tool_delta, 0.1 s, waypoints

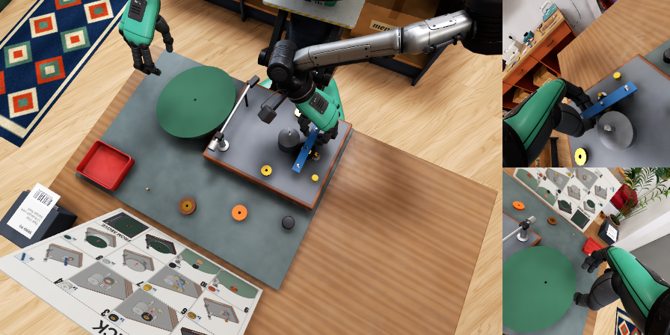R -239 538 435, 0 100 1, -47 1 -88, 48, tips 15 15 125, 24 79 126, 7 79 125, -10 40 66, -21 39 59. L 110 659 288, -3 100 -2, -88 -1 48, 16, tips 15 -31 124, 23 -62 126, 6 -62 126, -10 -43 56, -22 -42 51. Base. Camera 1588, -6 95 30, 100 6 0

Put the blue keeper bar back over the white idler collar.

R501500500500500500501t500500500i501500500m500501500r500500499l500500500 L500500501500500500506t500503500i500497500m500496500r500500500l501501501 B500501500
